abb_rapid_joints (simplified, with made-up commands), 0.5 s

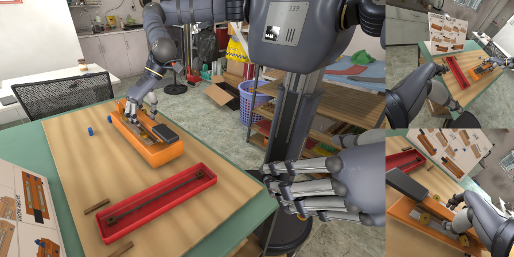R joints 84 50 -102 116 41 -67 80, 532 -182 112, 0 -2 -100, 100 0 0, 38, tips 15 21 124, 24 73 126, 6 73 126, -10 41 65, -22 39 59. L joints 34 50 -7 87 102 -89 20, 517 297 255, -36 -74 -57, -93 31 18, 96, tips 15 12 123, 21 -106 124, 4 -106 125, -13 -107 122, -28 -104 102. Torso joints 729. Base. Camera 766 371 441, -51 -67 -54, -78 63 -3
T_ROB_R: MoveAbsJ [83.5,50.0,-101.6,116.3,40.8,-67.5,79.8], v10, fine, tool0;
T_ROB_R: g_MoveTo 37.8;
T_ROB_R: Set_thumb [15.2,20.6,124.1];
T_ROB_R: Set_index [24.1,73.3,125.6];
T_ROB_R: Set_middle [6.5,73.4,125.6];
T_ROB_R: Set_ring [-9.8,40.6,65.3];
T_ROB_R: Set_little [-21.6,39.4,58.9];
T_ROB_L: MoveAbsJ [34.4,50.5,-7.2,86.5,102.0,-88.8,20.2], v10, fine, tool0;
T_ROB_L: g_MoveTo 96.0;
T_ROB_L: Set_thumb [15.0,12.0,123.1];
T_ROB_L: Set_index [21.1,-105.7,124.2];
T_ROB_L: Set_middle [4.0,-106.2,125.3];
T_ROB_L: Set_ring [-12.5,-106.9,121.5];
T_ROB_L: Set_little [-28.1,-104.4,102.2];
Set_torso [728.6];
Set_base [0.0,0.0,0.0];

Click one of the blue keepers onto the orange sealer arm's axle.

T_ROB_R: MoveAbsJ [86.0,50.7,-99.8,117.6,44.4,-69.2,77.6], v60, fine, tool0;
T_ROB_R: Set_thumb [15.5,20.2,124.1];
T_ROB_R: Set_index [24.1,73.4,125.6];
T_ROB_R: Set_middle [6.5,73.8,125.5];
T_ROB_R: Set_ring [-9.8,40.3,65.6];
T_ROB_R: Set_little [-20.8,38.7,59.6];
